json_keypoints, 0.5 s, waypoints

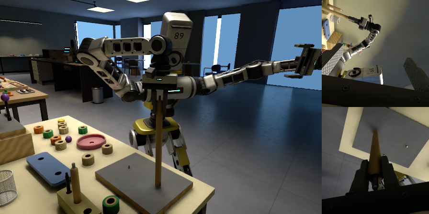R 413 -217 337, 0 0 -100, -51 -86 0, 22. L 479 343 500, -1 -100 2, 14 2 99, 110. Base. Camera 997 -486 533, -87 41 -28, 42 91 2
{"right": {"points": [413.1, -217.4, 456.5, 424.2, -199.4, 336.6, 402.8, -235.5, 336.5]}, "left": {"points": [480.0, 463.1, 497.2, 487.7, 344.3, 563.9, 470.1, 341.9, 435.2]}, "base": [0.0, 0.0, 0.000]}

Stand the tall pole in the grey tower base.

{"right": {"points": [413.5, -218.8, 454.4, 424.0, -218.6, 334.4, 403.5, -218.4, 334.4]}, "left": {"points": [480.3, 463.0, 496.9, 488.1, 344.2, 563.7, 470.3, 341.8, 434.9]}}
